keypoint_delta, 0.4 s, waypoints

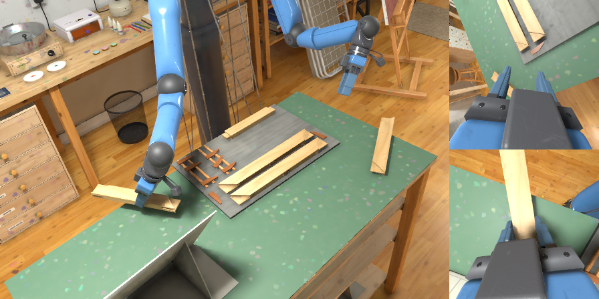R -365 969 926, -44 88 15, 31 -1 95, 45. L 314 863 1248, -40 79 -47, -1 51 86, 55. Base. Camera 1028, -7 65 75, 99 11 0

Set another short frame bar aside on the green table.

R494538494503501515503502494 L500500500 B500500500
